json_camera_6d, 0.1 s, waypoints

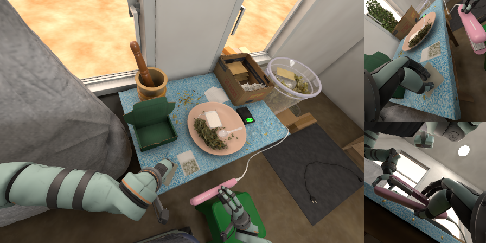R 127 237 508, -65 -70 29, 17 -50 -85, 37, tips 11 13 105, 20 63 105, 5 63 105. L -62 177 498, -15 51 85, -52 69 -50, 14, tips 13 -26 104, 18 -52 105, 4 -52 105. Base. Head -17 30. Camera 534, 15 -50 -85
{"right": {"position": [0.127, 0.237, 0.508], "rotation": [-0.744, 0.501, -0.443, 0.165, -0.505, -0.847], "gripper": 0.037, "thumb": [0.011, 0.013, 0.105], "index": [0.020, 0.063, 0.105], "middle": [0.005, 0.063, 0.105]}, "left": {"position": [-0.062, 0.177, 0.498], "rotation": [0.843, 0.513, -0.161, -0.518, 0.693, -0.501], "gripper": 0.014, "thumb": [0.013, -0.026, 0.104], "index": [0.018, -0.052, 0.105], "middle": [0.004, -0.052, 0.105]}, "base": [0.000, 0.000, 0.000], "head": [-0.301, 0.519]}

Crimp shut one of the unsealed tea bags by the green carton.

{"right": {"position": [0.127, 0.237, 0.509], "rotation": [-0.744, 0.500, -0.444, 0.165, -0.505, -0.847], "gripper": 0.023, "thumb": [0.012, 0.018, 0.104], "index": [0.020, 0.061, 0.105], "middle": [0.005, 0.061, 0.105]}, "left": {"position": [-0.068, 0.173, 0.504], "rotation": [0.913, 0.400, -0.078, -0.381, 0.769, -0.514], "gripper": 0.015, "thumb": [0.013, -0.025, 0.105], "index": [0.018, -0.053, 0.105], "middle": [0.004, -0.053, 0.105]}, "base": [0.001, 0.000, 0.000], "head": [-0.292, 0.522]}
